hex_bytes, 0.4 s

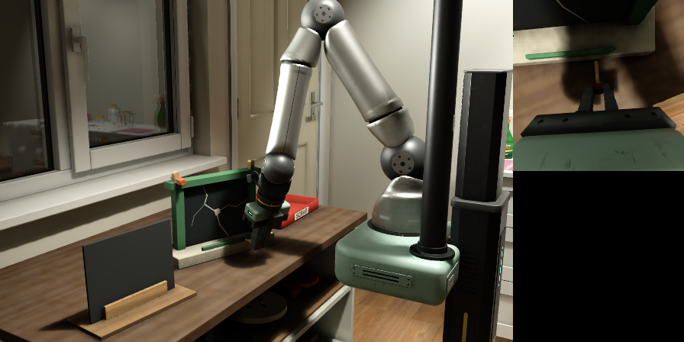R 4 473 1332, -21 94 27, 78 -1 63, 17. Camera 515, 0 21 98, 100 0 0

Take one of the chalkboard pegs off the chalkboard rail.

7A27D29067FA7FA7FC976
